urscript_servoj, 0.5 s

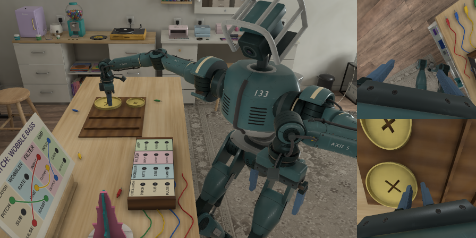R joints 85 100 -106 43 -74 76 146, 145 -800 56, 0 0 -100, 43 90 0, 22. L joints 109 64 -90 118 105 -101 56, 377 268 234, 0 0 -100, 0 -100 0, 110. Torso joints 296. Base. Camera 979 487 787, -64 -59 -49, -69 73 2
servoj([1.4777, 1.7518, -1.8488, 0.7516, -1.2878, 1.3332, 2.5458]) # right
rq_move(203) # right
servoj([1.9013, 1.1174, -1.5734, 2.0618, 1.8409, -1.7605, 0.9699]) # left
rq_move(0) # left
set_torso([0.296])
set_base([0.000, 0.000, 0.0000])

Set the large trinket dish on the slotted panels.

servoj([1.4620, 1.6987, -2.0359, 0.6963, -1.1048, 1.2281, 2.4935]) # right
servoj([1.9015, 1.1162, -1.5734, 2.0618, 1.8410, -1.7608, 0.9712]) # left
